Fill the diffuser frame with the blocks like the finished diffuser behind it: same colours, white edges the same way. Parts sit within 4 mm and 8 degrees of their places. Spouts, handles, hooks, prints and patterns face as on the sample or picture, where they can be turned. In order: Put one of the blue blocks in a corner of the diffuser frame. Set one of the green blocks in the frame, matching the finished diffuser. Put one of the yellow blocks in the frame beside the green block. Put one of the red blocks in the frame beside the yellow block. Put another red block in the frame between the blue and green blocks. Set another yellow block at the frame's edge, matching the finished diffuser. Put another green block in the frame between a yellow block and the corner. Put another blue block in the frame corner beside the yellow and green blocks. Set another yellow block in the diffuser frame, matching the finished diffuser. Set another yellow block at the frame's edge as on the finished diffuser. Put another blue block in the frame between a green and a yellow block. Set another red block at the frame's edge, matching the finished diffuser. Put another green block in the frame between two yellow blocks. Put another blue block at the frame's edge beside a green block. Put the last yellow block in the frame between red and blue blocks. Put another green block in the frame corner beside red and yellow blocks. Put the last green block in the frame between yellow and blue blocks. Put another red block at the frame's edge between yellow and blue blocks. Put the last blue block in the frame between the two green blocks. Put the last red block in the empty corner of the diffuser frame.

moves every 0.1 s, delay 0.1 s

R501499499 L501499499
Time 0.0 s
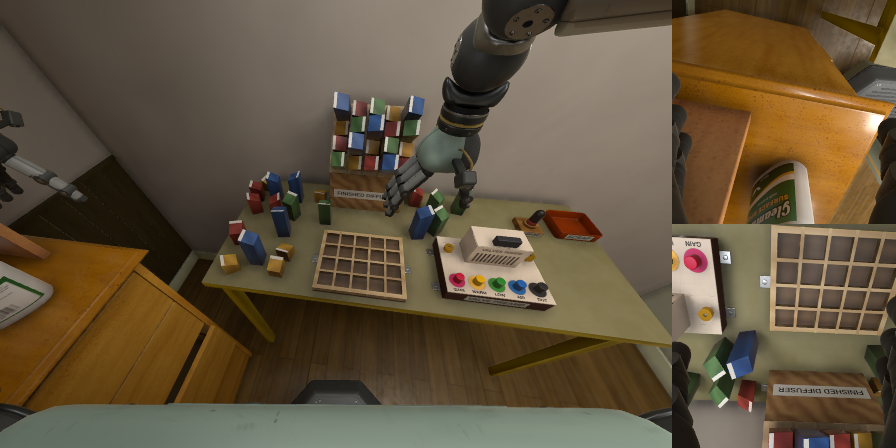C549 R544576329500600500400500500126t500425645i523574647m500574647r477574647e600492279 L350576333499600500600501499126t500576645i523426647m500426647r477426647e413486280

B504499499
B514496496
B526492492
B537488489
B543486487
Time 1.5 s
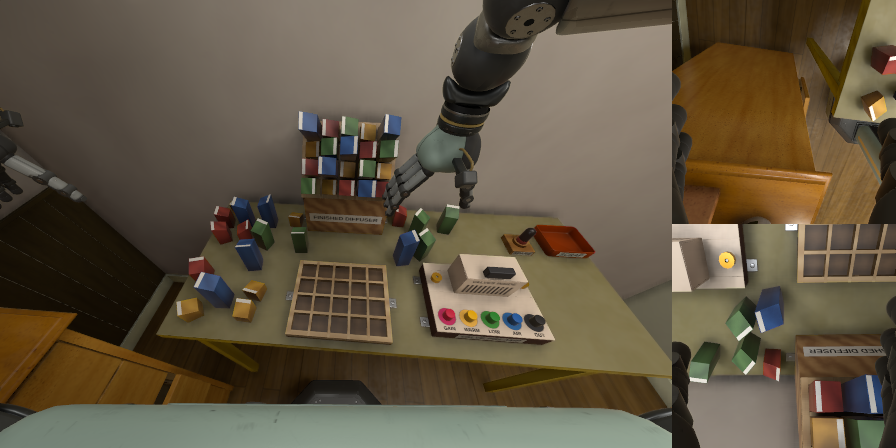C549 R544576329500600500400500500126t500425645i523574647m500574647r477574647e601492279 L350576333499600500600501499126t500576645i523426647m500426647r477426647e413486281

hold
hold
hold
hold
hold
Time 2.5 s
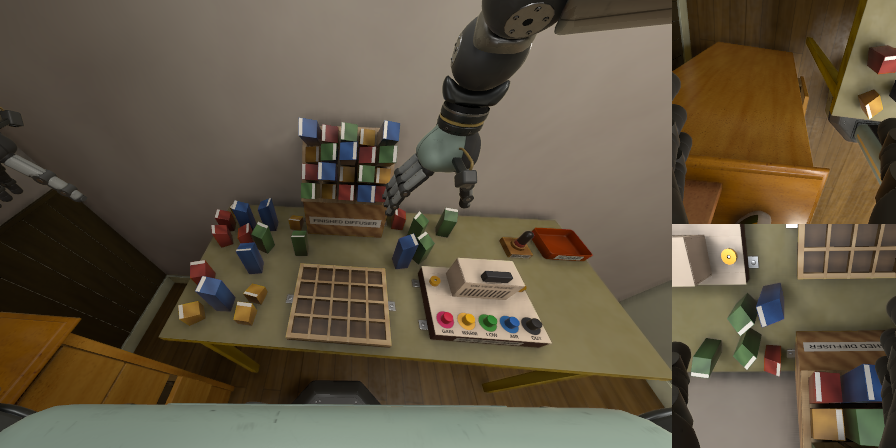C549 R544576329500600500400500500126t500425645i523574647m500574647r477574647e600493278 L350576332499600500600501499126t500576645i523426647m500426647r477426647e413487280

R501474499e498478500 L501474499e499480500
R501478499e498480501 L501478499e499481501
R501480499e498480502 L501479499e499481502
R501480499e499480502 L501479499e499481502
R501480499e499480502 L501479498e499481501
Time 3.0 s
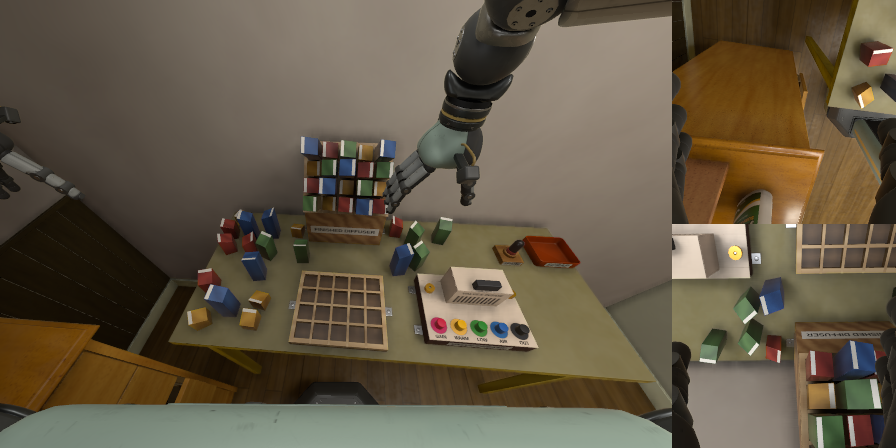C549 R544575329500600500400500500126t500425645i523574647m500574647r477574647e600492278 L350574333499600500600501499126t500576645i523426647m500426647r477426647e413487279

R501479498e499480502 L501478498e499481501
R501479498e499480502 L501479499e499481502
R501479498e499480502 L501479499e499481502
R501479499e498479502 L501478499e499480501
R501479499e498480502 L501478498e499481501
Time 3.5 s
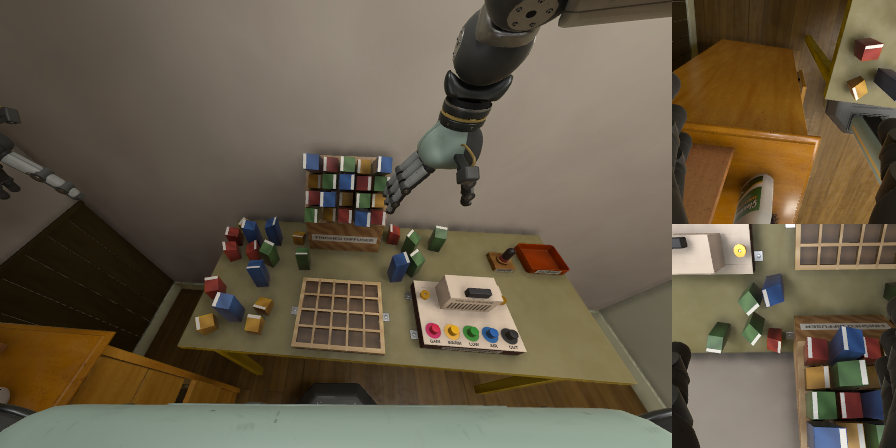C549 R544575329500600500400500500126t500425645i523574647m500574647r477574647e600493278 L350574333499600500600501499126t500576645i523426647m500426647r477426647e413487279

R501479499e498480502 L501479498e499481502
R501481498e499481502 L501481499e499482502
R501485498e500483503 L502484499e499483503
R501491499e499488504 L502489499e499488504
L501495499
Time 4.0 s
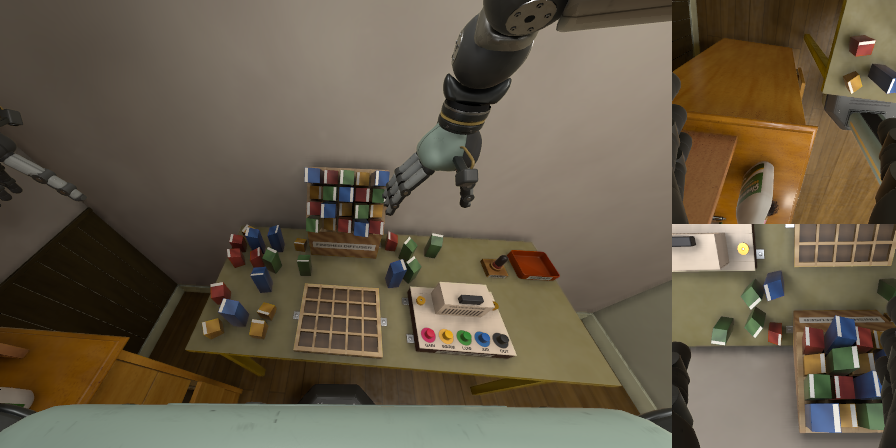C549 R544576329500600500400500500126t500425645i523574647m500574647r477574647e600493278 L350576333499600500600501499126t500576645i523426647m500426647r477426647e413487280

R501499499
hold
hold
hold
Li500499500r500499500
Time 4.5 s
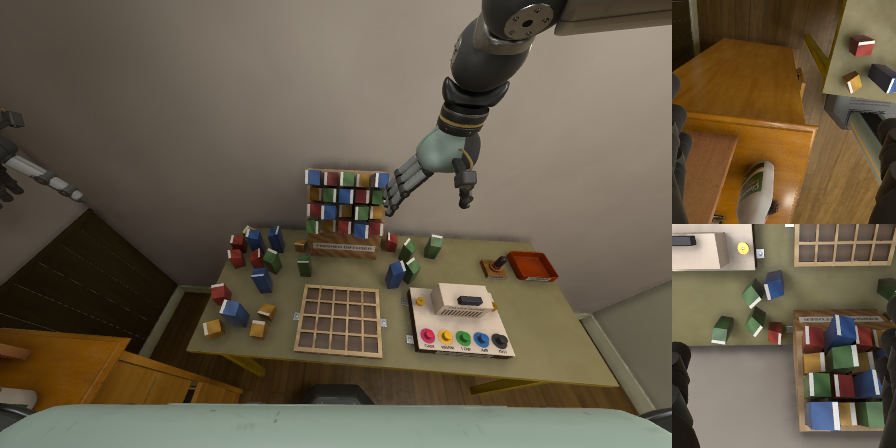C549 R544576329500600500400500500126t500425645i523574647m500574647r477574647e600492278 L350576333499600500600501499126t500576645i523426647m500426647r477426647e413486280

Li500494497r500494497
Li500484492r500484492
Li500480488r500480488
Li500482489r500482489
Li500487491r500487491
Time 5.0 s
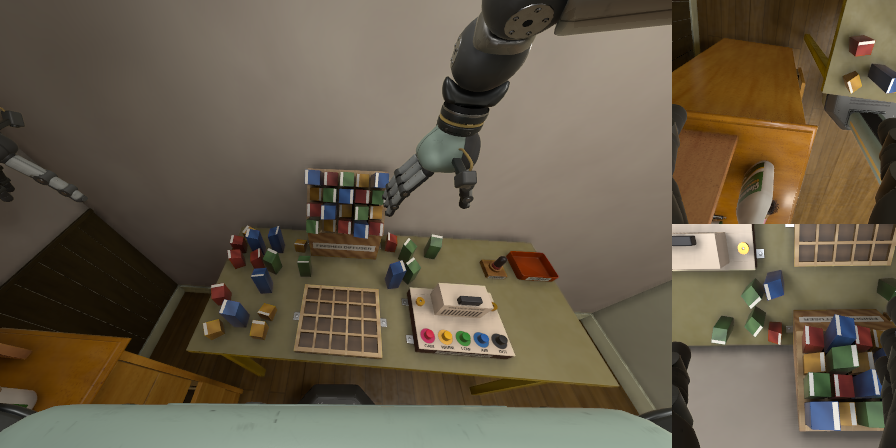C549 R544576329500600500400500500126t500425645i523574647m500574647r477574647e600492278 L350576333499600500600501499126t500576645i523410638m500426647r477410638e413486280

Li500492494r500492494
Li500494495r500494495
hold
Ri500501500r500501500
Ri500507497r500507497
Ri500516492r500516492
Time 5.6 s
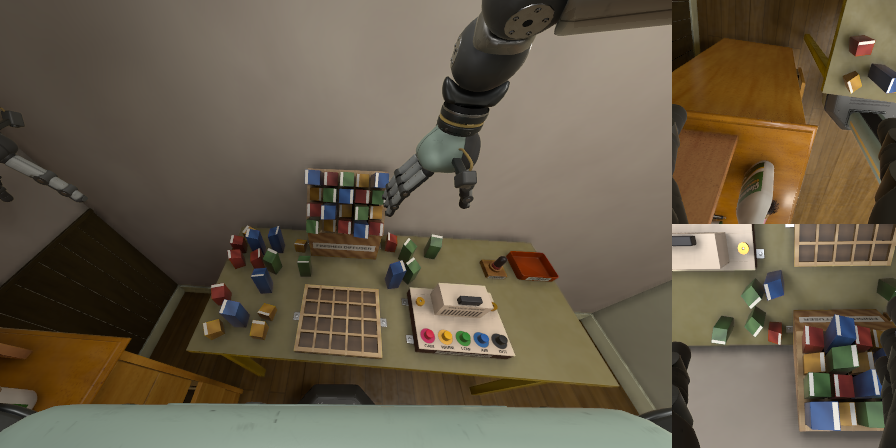C549 R544576329500600500400500500126t500425645i523574647m500574647r477574647e600492279 L350576333499600500600501499126t500576645i523398630m500426647r477398630e413486280

Ri500518490r500518490
Ri500520487r500520487
Ri500515490r500515490
Ri500510492r500510492
Ri500506495r500506495
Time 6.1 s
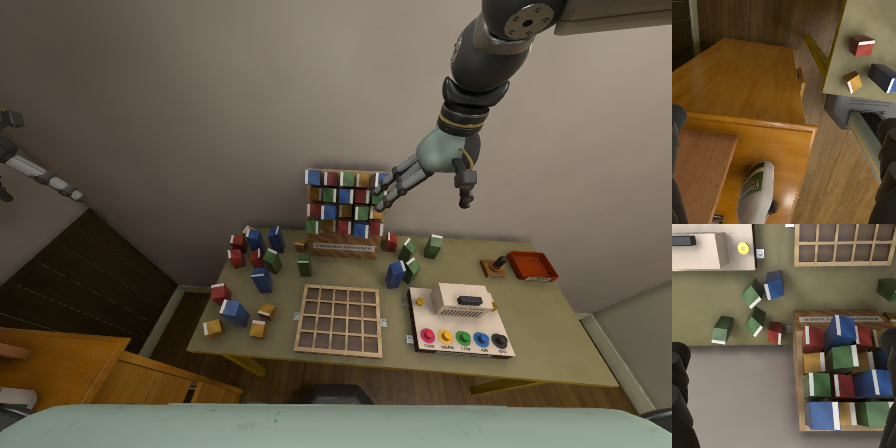C549 R544576329500600500400500500126t500424645i523597634m500574647r477597634e600492278 L350576333499600500600501499126t500576645i523398629m500426647r477398629e413486280

hold
hold
L498497497499499501500
L491494494496496504500
L484489491492493508500e507509516
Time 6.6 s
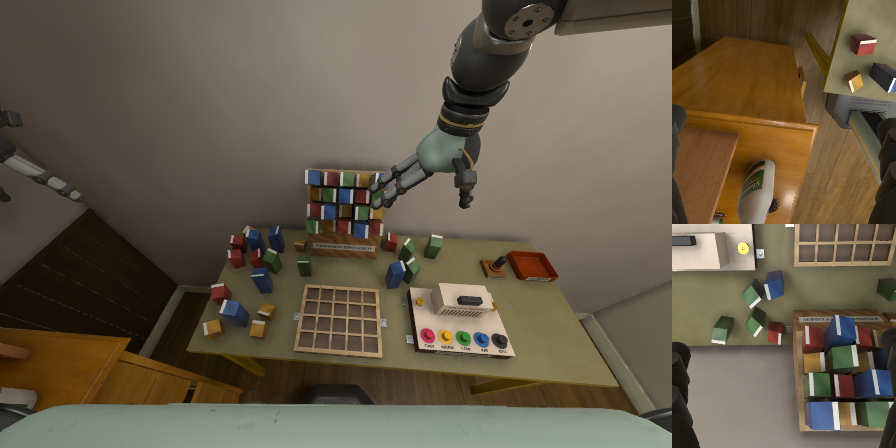C549 R544576329500600500400500500126t500424645i523603629m500574647r477603629e600492279 L349575332498600498600502501126t500576645i523398629m500426647r477398629e413486280

L478483489488489512500e512514524
L476476489485487516500e514518528
L476468490483486521500e517522531
L480460494482485525500e520527534
L488454502482485529500e521532534
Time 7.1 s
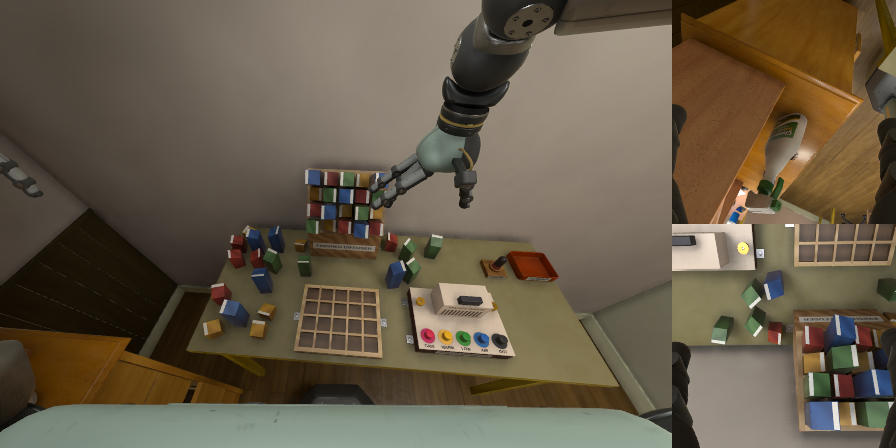C549 R544576329500600500400500500126t500424645i523603629m500574647r477603629e600492278 L336563327473592470592533519126t500576645i523398629m500426647r477398629e420494292

L498449510481487532500e523536534
L510450519482490534500e523539531
L521453527484492536500e523540528
L531458533486495536500e522541524
L537467534489498533500e519537519
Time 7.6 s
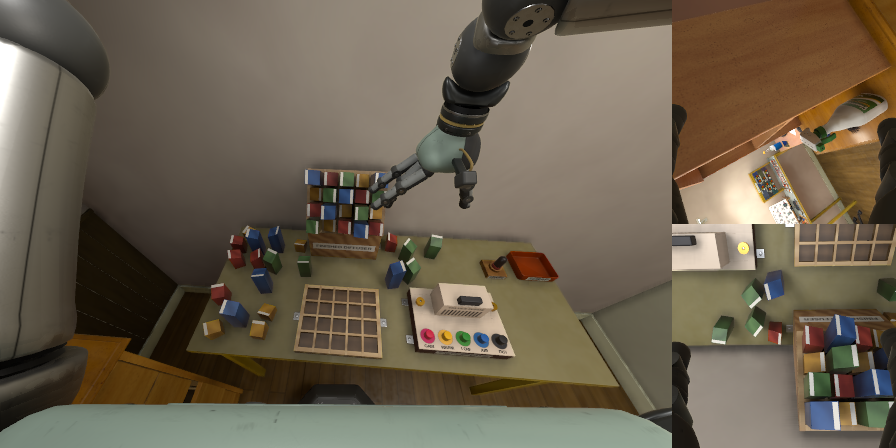C549 R544576329500600500400500500126t500424645i523603629m500574647r477603629e600492278 L339536336438548438549586516126t500576645i523398629m500426647r477398629e433512309

L539476533491501530500e516534515
L535483527493502524500e512528512
L529490521494502519500e509524507
L519494512497502512500e503514505
L508498504499501505500e499507502
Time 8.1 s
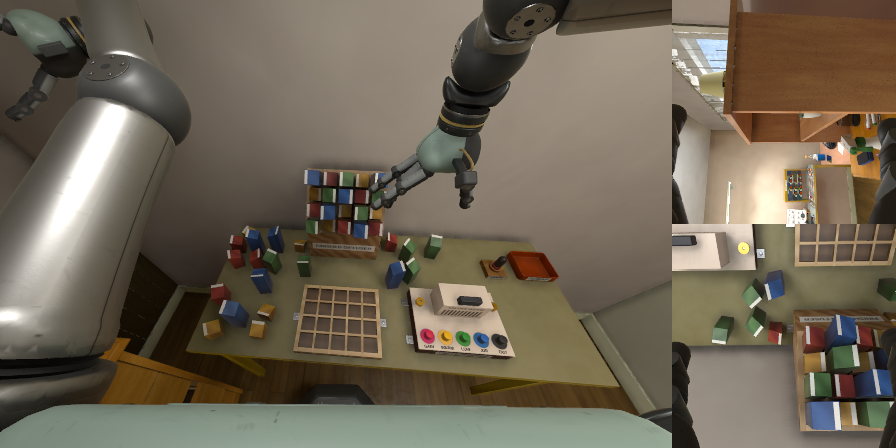C549 R544576328500600500400500500126t500424645i523603629m500574647r477603629e600492278 L357525352424505435505600503126t500576645i523398629m500426647r477398629e442528316

L501499498
hold
hold
hold
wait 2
L500499496
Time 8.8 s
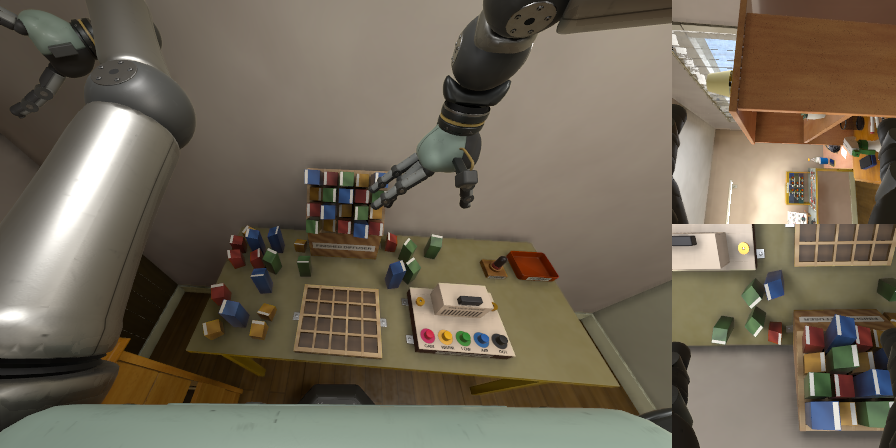C549 R544576328500600500400500500126t500424645i523603629m500574647r477603629e600492278 L358524353424504436503600502126t500576645i523398629m500426647r477398629e443530316

hold
L501499497
hold
hold
hold
Le505506502
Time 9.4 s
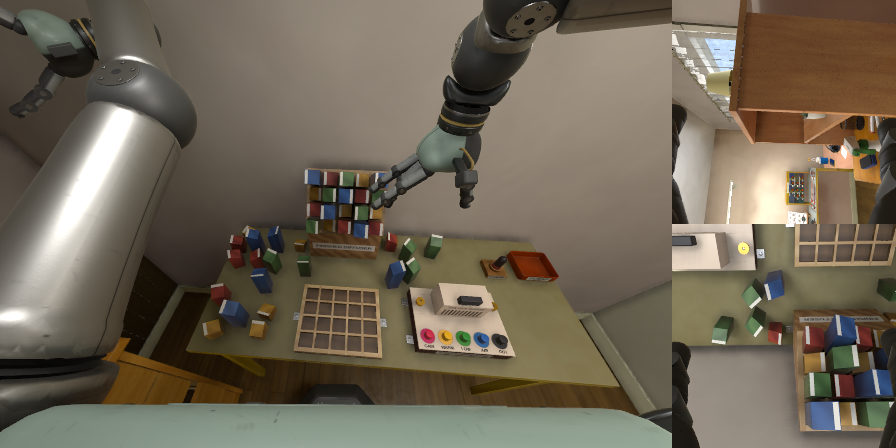C549 R544576328500600500400500500126t500424645i523603629m500574647r477603629e600492278 L358524353424504436503600502126t500576645i523398629m500426647r477398629e444530316

Le512510502
Le512511502
Le509510503
L500499498e509511502
Le507511502
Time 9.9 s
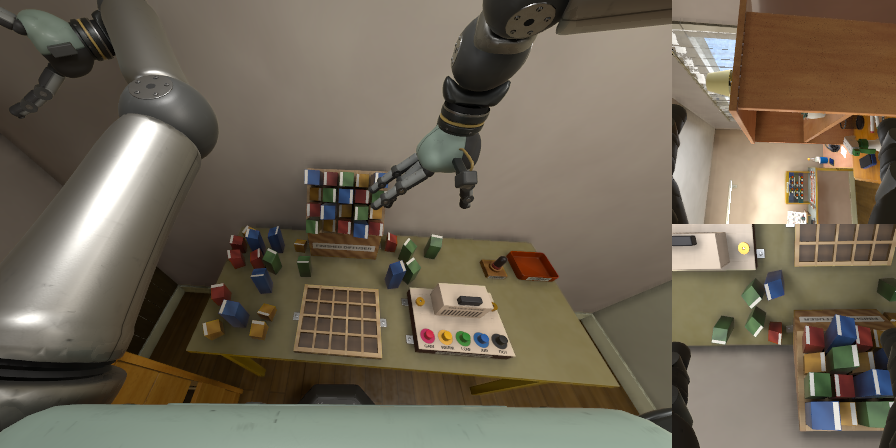C549 R544576328500600500400500500126t500424645i523603629m500574647r477603629e600492278 L358524353424504435503600503126t500576645i523398629m500426647r477398629e449534317

hold
Le502508501
hold
L499502498498499503500
L496505497496498506500
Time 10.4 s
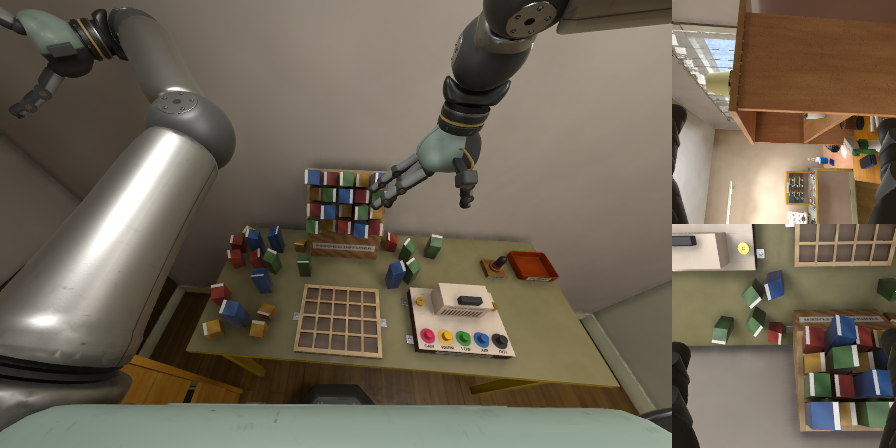C549 R544576328500600500400500500126t500424645i523603629m500574647r477603629e600492278 L358524353424504436503600503126t500576645i523398629m500426647r477398629e453538317

L493512497494497509500
L491516497493497513500
L491517498491497516500
L494515498491498516500
L497513499491499516500
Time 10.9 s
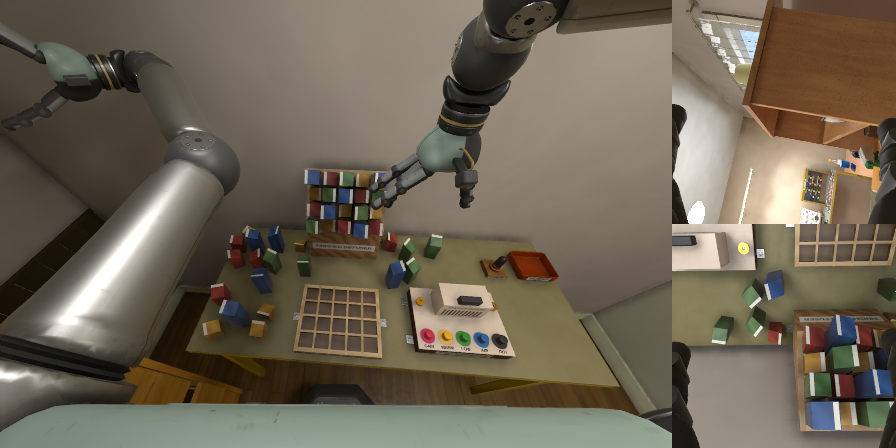C549 R544576329500600500400500500126t500424645i523603629m500574647r477603629e600492278 L355530352428481433483598491126t500576645i523398629m500426647r477398629e449553319

L499511500491500517500
L502511502491501517500
L503511504491502516500
L505509505491502515500
L507508506491503516500
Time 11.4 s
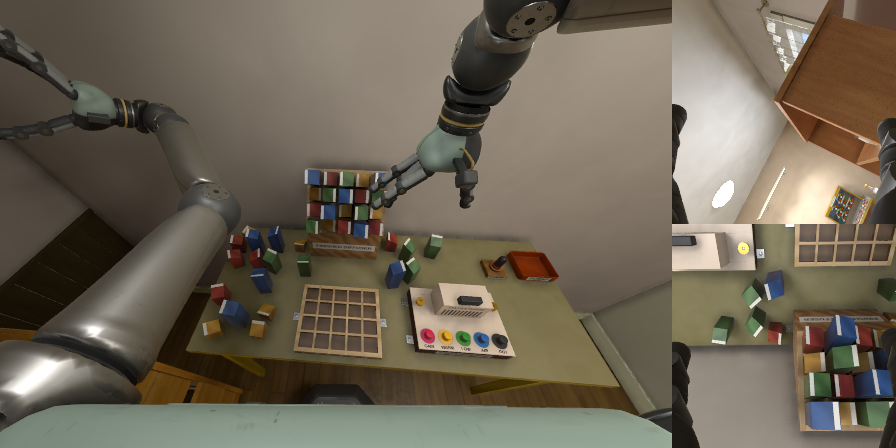C549 R544576328500600500400500500126t500424645i523603629m500574647r477603629e600492278 L355537355439450439454586475126t500576645i523398629m500426647r477398629e443575317

L509508507491504516500
L511508508491504515500
L513508509491505516500
L514508510491505516500
L515508511491505515500
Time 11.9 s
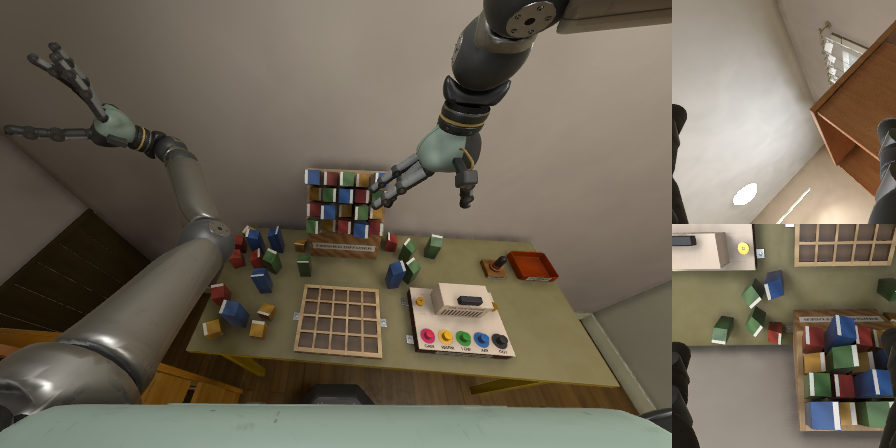C549 R544576328500600500400500500126t500424645i523603629m500574647r477603629e600492278 L361541360454424454430563467126t500576645i523398629m500426647r477398629e436592311

L516508511491505515500
L518509511491506516500
L518509511491506515500
L519510511491506515500e477512486
L519511511491506516500
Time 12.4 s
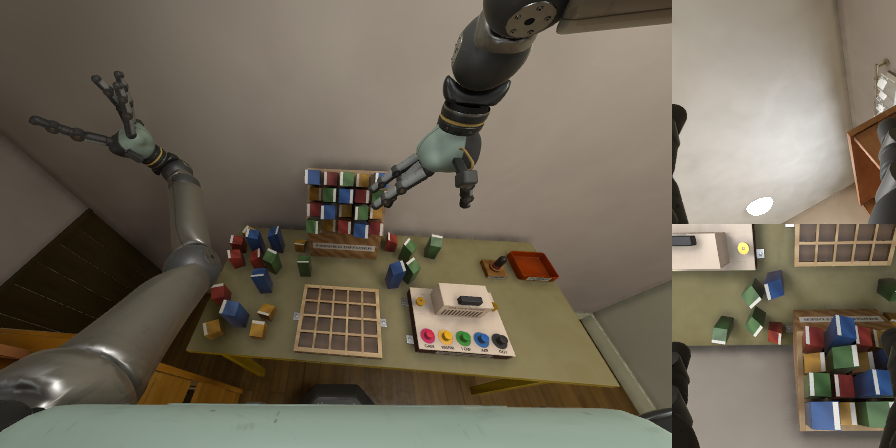C549 R544576329500600500400500500126t500424645i523603629m500574647r477603629e600492278 L370547368474407472412534467126t500576645i523398629m500426647r477398629e427602303

L519512510491506515500
L519512510491506515500
L520513510491506515500
L520514509491506515500
L520517508491507516500
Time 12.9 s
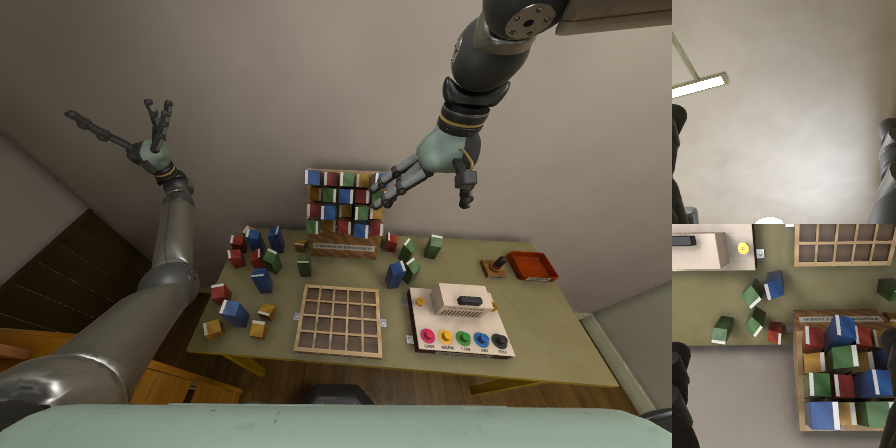C549 R544576329500600500400500500126t500424645i523603629m500574647r477603629e600492278 L381554375500400490403503475126t500576645i523398629m500426647r477398629e416607296

L519517507491507516500
L518518506491506515500
L518519505491506515500
L517520504491506515500
L517521503491507515500
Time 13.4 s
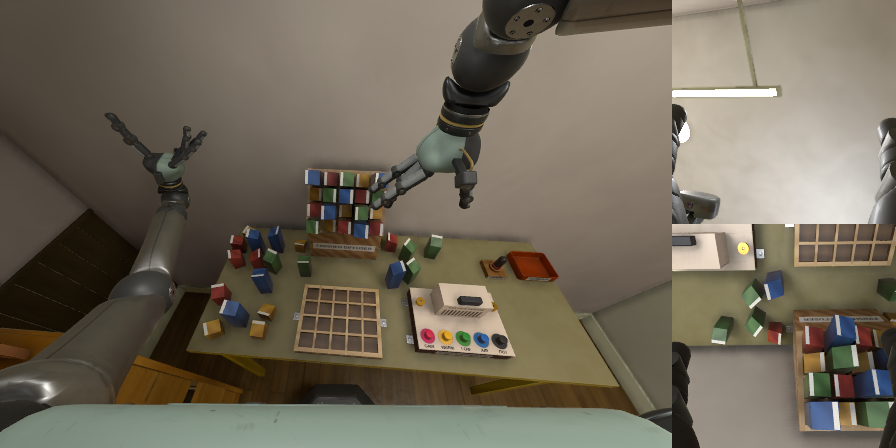C549 R544576329500600500400500500126t500424645i523603629m500574647r477603629e601492278 L392565380528404506405472489126t500576645i523398629m500426647r477398629e406607292

L516522502491507515500
L515521501491506515500
L514522500490506515500
L513521499491506515500
L513522499491506516500
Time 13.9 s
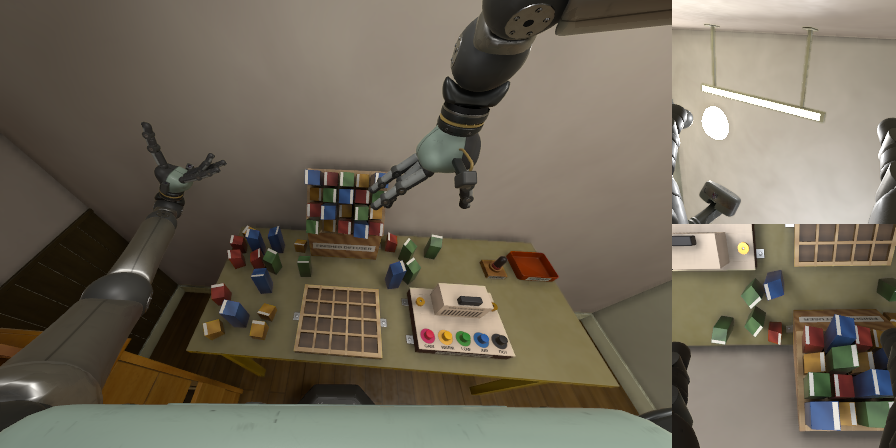C549 R544576329500600500400500500126t500424645i523603629m500574647r477603629e600492278 L401579382554418517416446508126t500576645i523398629m500426647r477398629e398603289

L513521499491506515500
L513521499491506515500
L514520499491506515500
L514519498491506515500
L515518498491506516500
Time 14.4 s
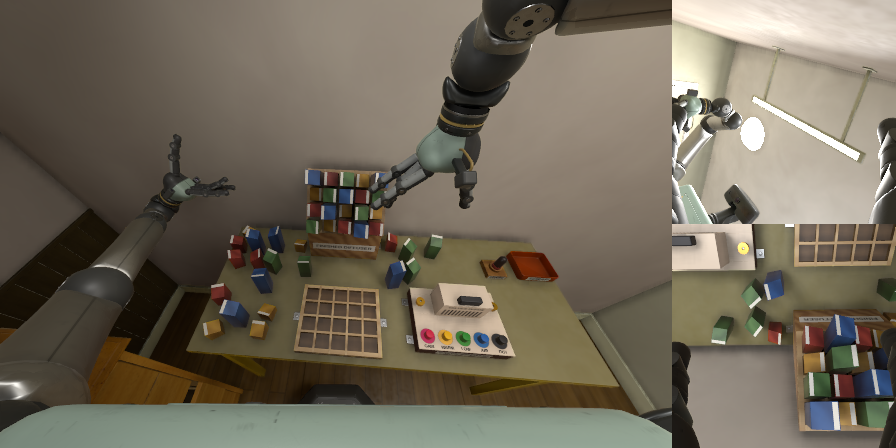C549 R544576329500600500400500500126t500424645i523603629m500574647r477603629e600492278 L408592383577440521436428528126t500576645i523398629m500426647r477398629e392598289

L515518499491506516500
L515517499491506515500
L515517500491505516500
L515516500491505516500
L514516499491505516500
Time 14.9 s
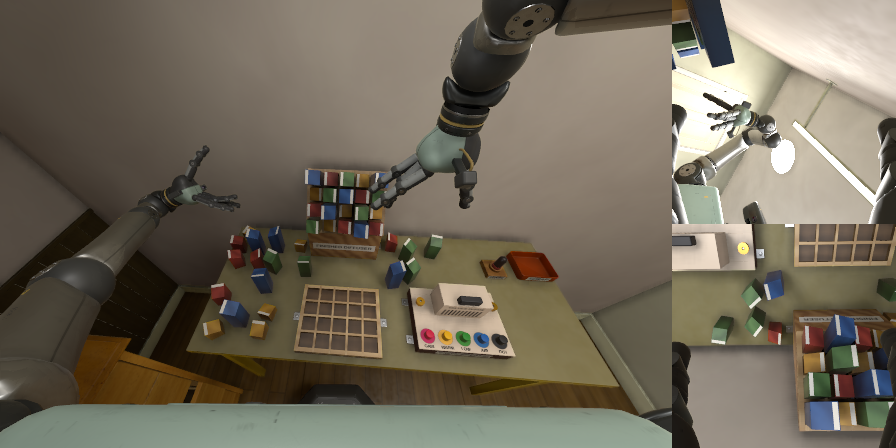C549 R544576329500600500400500500126t500424645i523603629m500574647r477603629e601492278 L415603383593468520463420547126t500576645i523398629m500426647r477398629e388591290

L514515498492504517500
L513515499491503517500
L512515498491503516500
L512514498491503516500
L512514498491502516500
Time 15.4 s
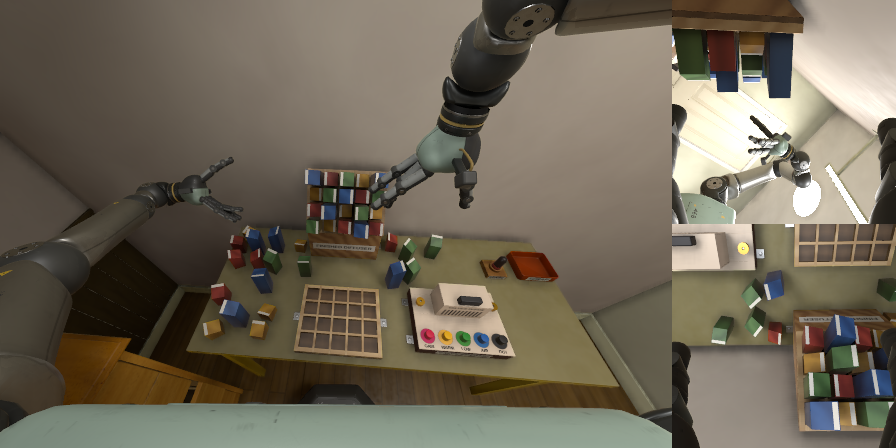C549 R544576329500600500400500500126t500424645i523603629m500574647r477603629e601492278 L422613384599501515491422562126t500576645i523398629m500426647r477398629e383581291

L511514496491502516500
L510514494491502516500
L510514494490501517500
L510514493490500516500
L511513491490499516500
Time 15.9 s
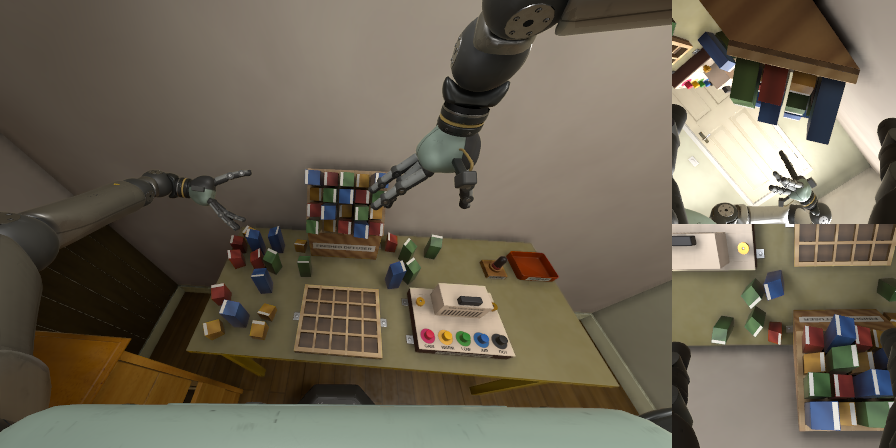C549 R544576329500600500400500500126t500424645i523603629m500574647r477603629e601492278 L427623382594533509515436575126t500576645i523398629m500426647r477398629e381566294

L511513489489499516500
L510513487490498516500
L509513486490498516500e506477507
L508511485491498516500e508482505
L509510483491498517500e508483506
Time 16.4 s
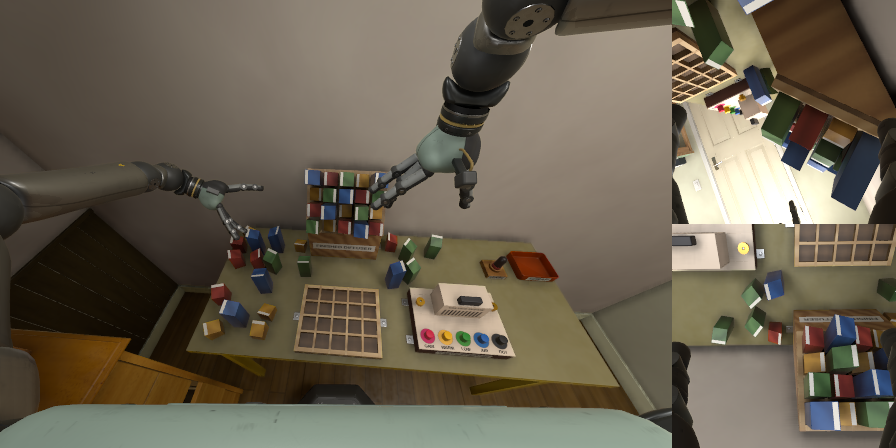C549 R544576329500600500400500500126t500424645i523603629m500574647r477603629e600492278 L431631376580560503528458586126t500576645i523398629m500426647r477398629e382550296

L507509481492498517500e509483505
L506508480493498517500e507487504
L503507479494498518500e505490503
L501505478494497518500e504494502
L500503478496497518500e503495501
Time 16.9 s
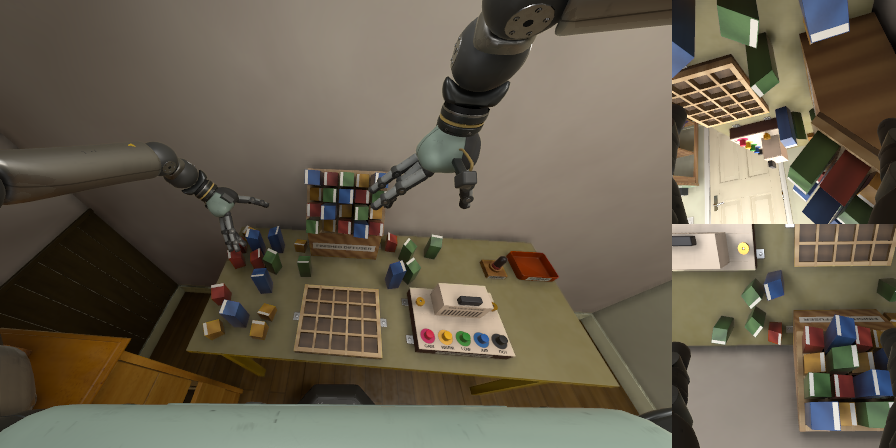C549 R544576329500600500400500500126t500424645i523603629m500574647r477603629e600492278 L433637366557582496534481592126t500576645i523398629m500426647r477398629e383542296

L498502477497498519500e502496501
L495500479498498518500e502495501
L493499478499498519500e502496501
L493497482501499516500
L494497486501500512500
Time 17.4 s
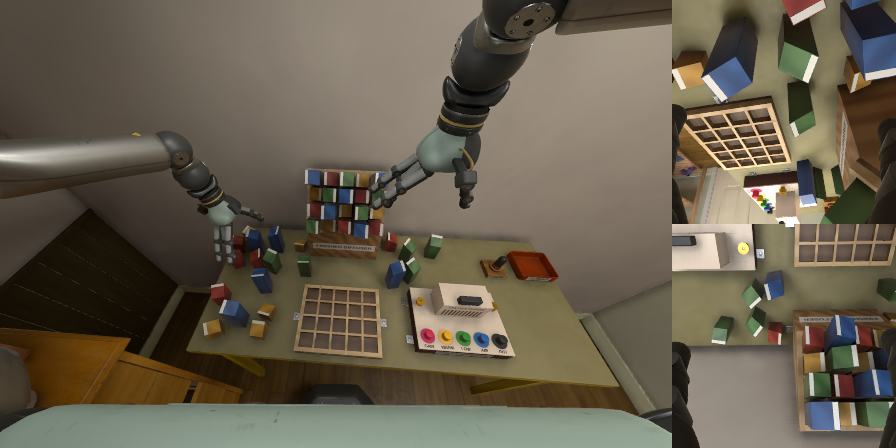C549 R544576329500600500400500500126t500424645i523603629m500574647r477603629e600492278 L430639355527596494533497594126t500576645i523398629m500426647r477398629e382539295

L496498491501500508500
hold
hold
hold
hold
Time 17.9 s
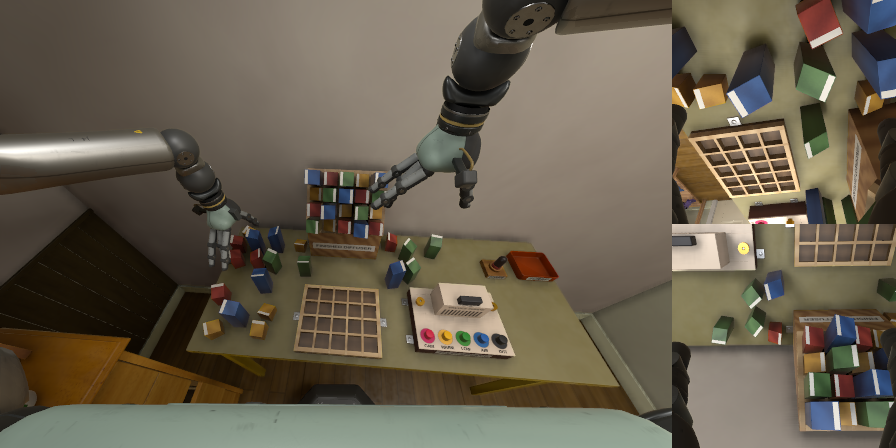C549 R544576329500600500400500500126t500424645i523603629m500574647r477603629e600492278 L428638351514599496533499594126t500576645i523398629m500426647r477398629e382537295

hold
L501498499
hold
hold
R501500499
R502503500500497500500t500504500m500496500 L501500500500499500500t500496500m500504500
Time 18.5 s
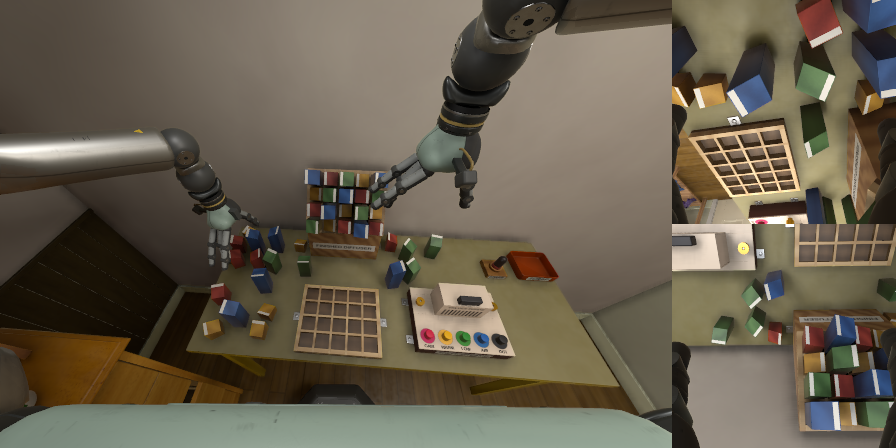C549 R544576329500600500400500500126t500424645i523603629m500574647r477603629e600492278 L428638351514599496533499594126t500576645i523398629m500426647r477398629e383537295

R503507502500494500500t500507500m500493500 Lt500493500m500507500
R505513505500489500500t500510500m500490500 L500500501t500490500m500510500
R506518508500485500500t500511500m500490500 L500501501500499501500t500489500m500511500
R507520510500483500500t500509500m500490500 L500501502500498501500t500491500m500511500
R507521510500482500500t500508500m500489500 L499501503t500492500m500511500
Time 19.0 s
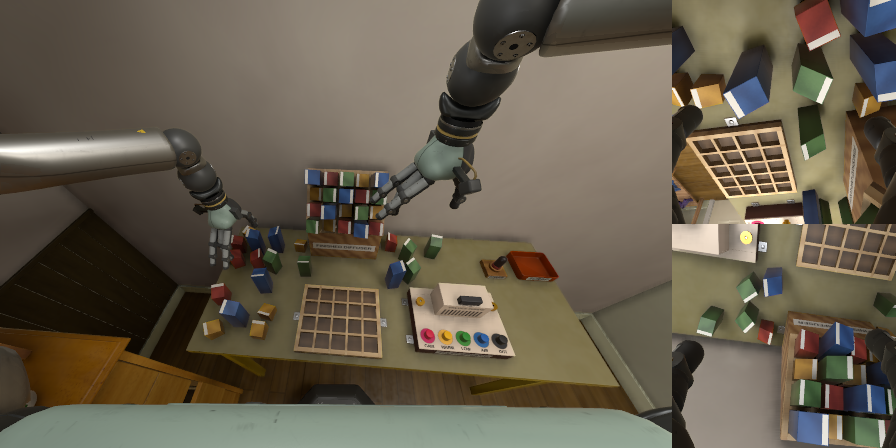C549 R546583332500600500402500481108t500436646i523603629m500562647r477603629e601494281 L428638352514599496531500595108t500564645i523398629m500438647r477398629e383537295

R507521509501482500500t500506499m500489499 L499502504500498500500t500494500m500511500
R507521509501482501500t500506499m500489499 L499503504500497501500t500494500m500511500
R507520509500482501500t500506500m500489500 L499503505501497501500t500494499m500511500
R507521509500482500500t500507500m500489500e501514514 L499503506501497501500t500493499m500511500
R507521509501482500500t500508500m500494501e501515514 L499504507500496502500t500492499m500504500
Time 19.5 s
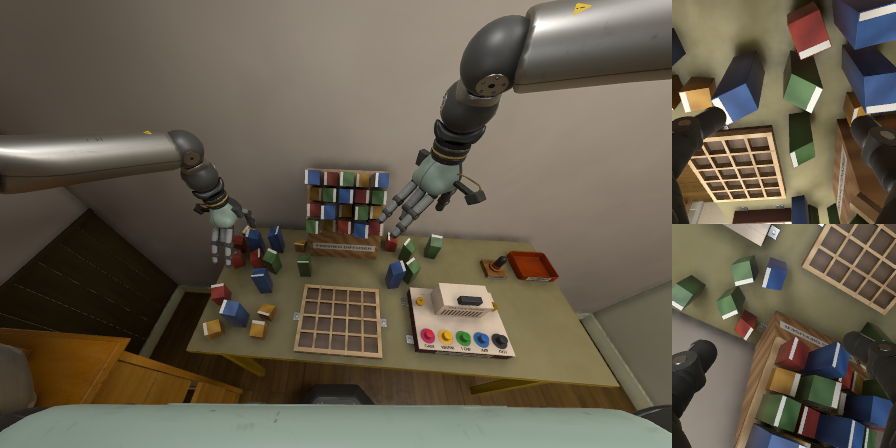C549 R549595338500600499414499449084t500444645i523603629m500546646r477603629e601499286 L427640356513599497527500596083t500555645i523398629m500454647r477398629e385539297

R507522510501482500500t500509500m500495500e502517514 L499505508500496502500t500491500m500505500
R507521510500482500500t500509500m500496500e502518514 L498505508501496502500t500491500m500504500
R507521509500482500500t500509500m500497500e501517513 L498504508501496501500t500491500
R507521509501482500500t500499500m500497500e501517512 L498504509501495501500t500501500m500504500
R507520509501482500500t500506500i500496503m500484498r500496503e502519512 L498505508501495502500t500493499i500503503m500517497r500503503
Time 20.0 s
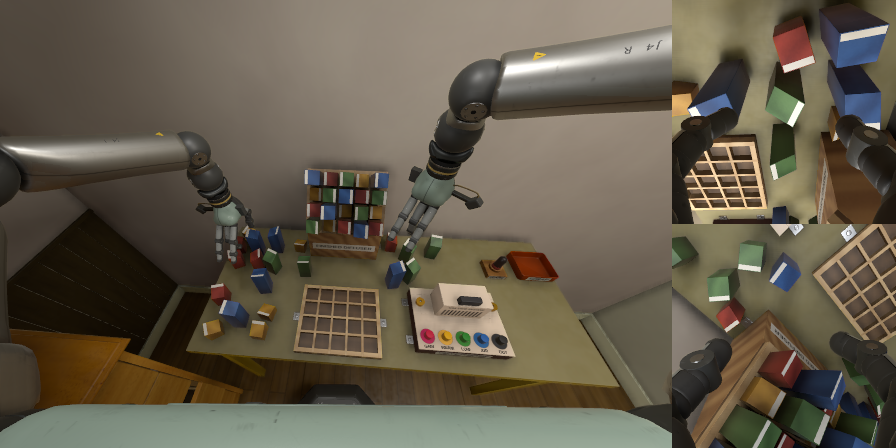C549 R553608344500600500437499422066t500455645i523603629m500539647r477603629e602508292 L426643360510599498519500598065t500544645i523398629m500461647r477398629e388540300

R507521509500482500500t500499500i500500501m500499500r500500501e501521513 L498505508500496502500t500501500i500499500m500500499r500499500
R507521510500482500500t500503499m500503500e501521512 L498505509500496502500t500497500m500497500
R507521510501482500500t500502499m500504500e500518510 L498505509500496502500t500497500
R506521510501482500500t500504499m500504500e499517510 L498505508501496501500
R506521509500482500500t500503500i500501499r500501499e499519510 L498504508501495501500
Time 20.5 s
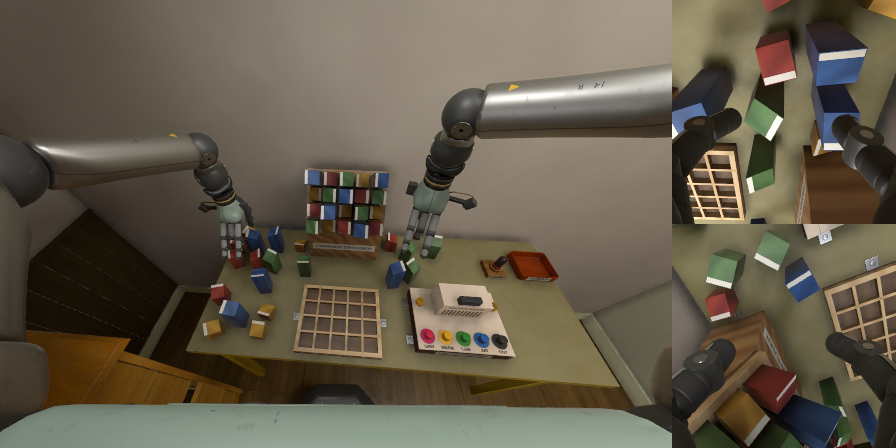C549 R557620350500600500467500405061t500458645i523602630m500536646r477602630e604518298 L424647366507600499511500599061t500542645i523399630m500463646r477399630e392542303

R506521509500482500500e497517510 L498504508500495502500i500498498r500498498
R507521509501482500500e497517509 L498505508500496502500
R507521510501481500500e498519509 L498505508500496502500
R507521510500481500500e496518509 L498505508500496502500
R507521510500482500500e495517509 L499505508501496501500
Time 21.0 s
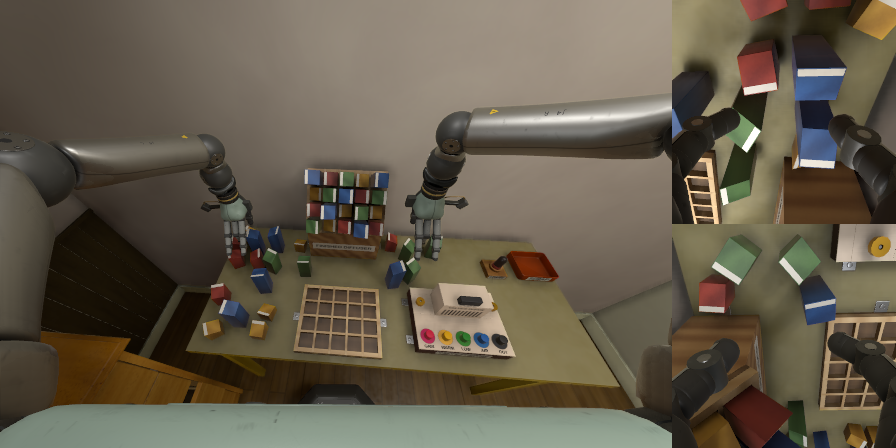C549 R560632356500600500502500400060t500460645i523603629m500538646r477603629e604527302 L423650371504600500503500600060t500540645i523399631m500462646r477399631e397545307

R506521509501482500500e497519508 L499506507501496501500
R506521509501482500500e495517508 L498505506500497501500
R507521510500482500500e493516508 L498504505500497501500
R506520510500482500500e495519507 L499504504500497501500
R506521509501482500500 L499505504500498501500
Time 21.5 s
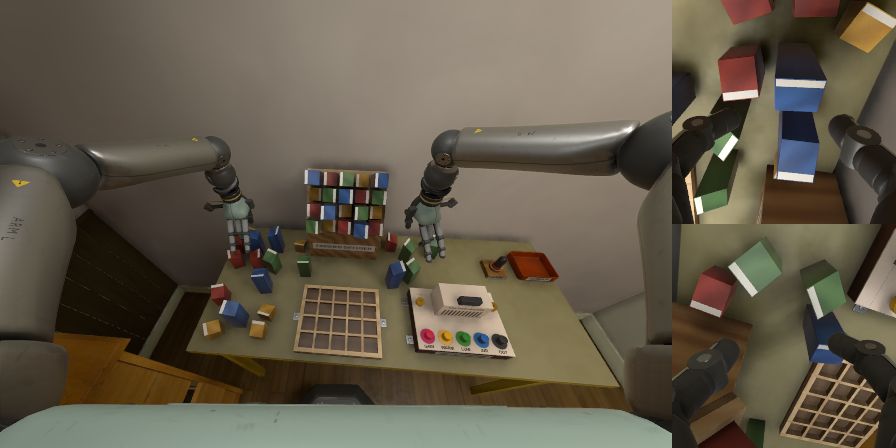C549 R564644362500600499536499407060t500460645i523603629m500538646r477603629e602536306 L422653376502600500496500600060t500540645i523399631m500462646r477399631e401548309

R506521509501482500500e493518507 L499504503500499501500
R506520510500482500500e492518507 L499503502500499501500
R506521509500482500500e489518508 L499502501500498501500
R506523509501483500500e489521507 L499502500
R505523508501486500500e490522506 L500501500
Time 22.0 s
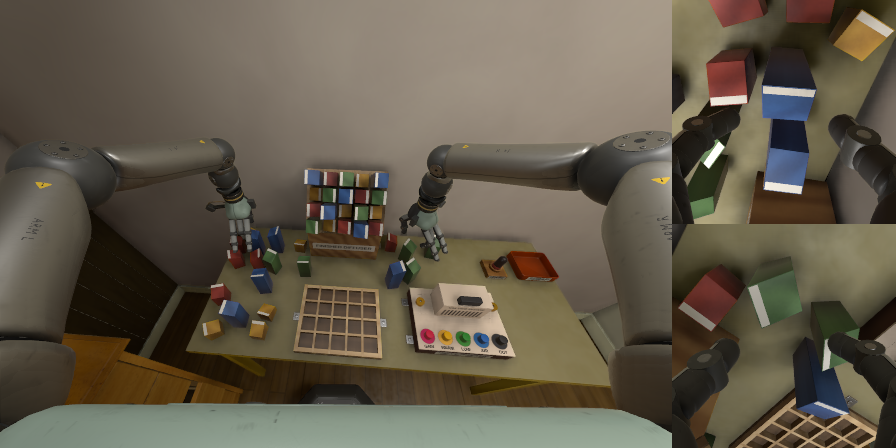C549 R568657367500600499566499425060t500460645i523603629m500538646r477603629e598546309 L422655378500600500493500600060t500540645i523399631m500462646r477399631e405550311

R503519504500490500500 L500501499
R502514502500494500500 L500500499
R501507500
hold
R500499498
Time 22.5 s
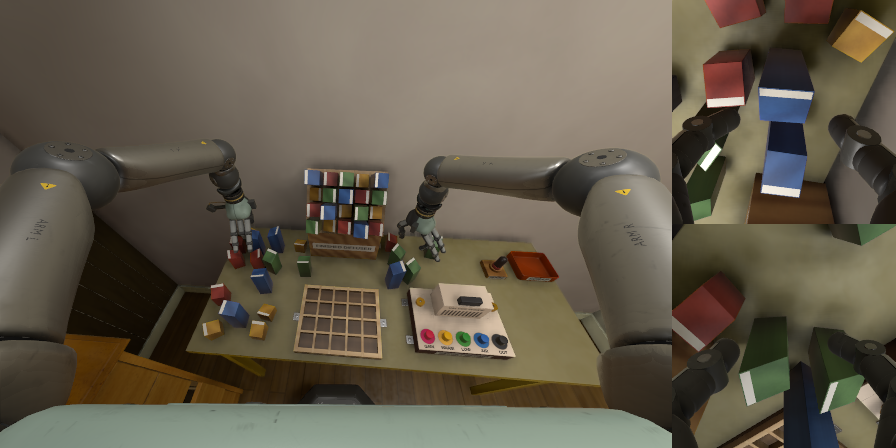C549 R569665370500600499575499434060t500460645i523603629m500538646r477603629e595553311 L422656378500600500493500600060t500540645i523399631m500462646r477399631e405551311

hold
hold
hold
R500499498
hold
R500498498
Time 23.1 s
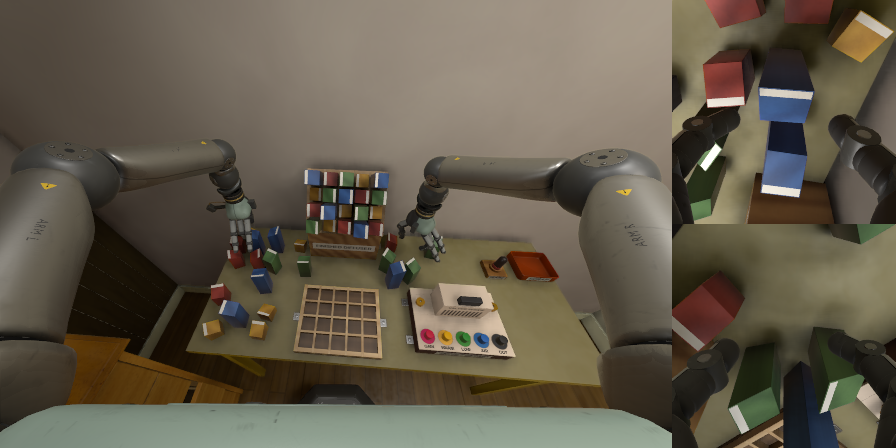C549 R569665370500600499575500434060t500460645i523603629m500538646r477603629e596553311 L422656378500600500493500600060t500540645i523399631m500462646r477399631e405551311

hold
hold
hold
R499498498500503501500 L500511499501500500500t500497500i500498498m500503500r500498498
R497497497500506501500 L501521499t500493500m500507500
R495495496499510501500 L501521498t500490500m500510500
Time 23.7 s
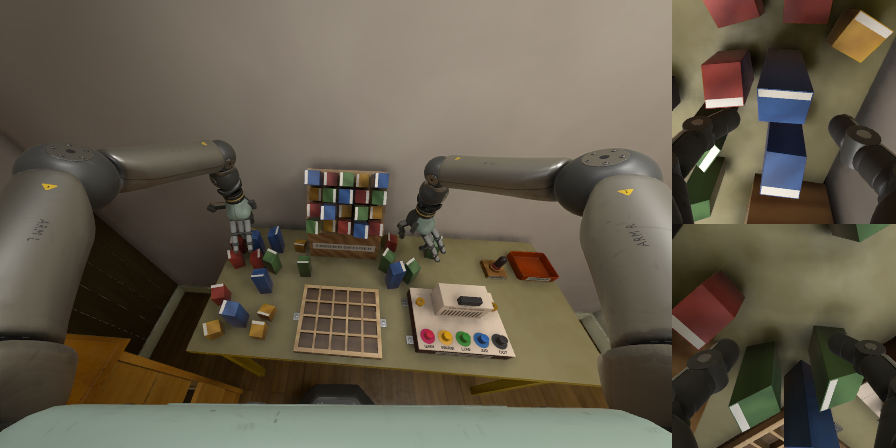C549 R569664369499600499574500433060t500460645i523603629m500538646r477603629e596553311 L421658378500600500493500600060t500540645i523399631m500462646r477399631e405552312

R492493496498515502500 L500516498t500488500i500498498m500512500r500498498
R491492495498517503500 L499509498t500498500m500502500
R491492494498518503500 L500504498501501500500t500493499i500499499m500510498r500499499
R491492494498518503500 Lt500485496i500502501m500522493r500502501
R490493494498518503500 Lt500476492i500504504m500534486r500504504
